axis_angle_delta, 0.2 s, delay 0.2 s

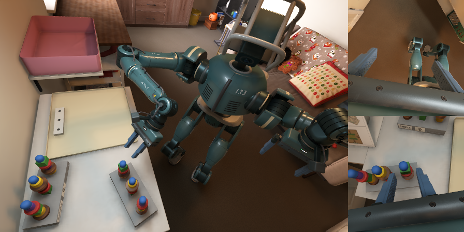R 540 -143 204, 64 -17 -75, -25 -97 0, 40. L 300 293 320, 0 0 -100, 0 -100 0, 110. Base. Camera 753 79 778, -60 -27 -76, -57 80 17

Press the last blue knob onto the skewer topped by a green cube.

right position: -5.4 -1.2 2.5; rotation: -0.07 -0.36 0.93 11.0
left position: 0.0 0.0 0.0
base: 0.0 0.0 0.0
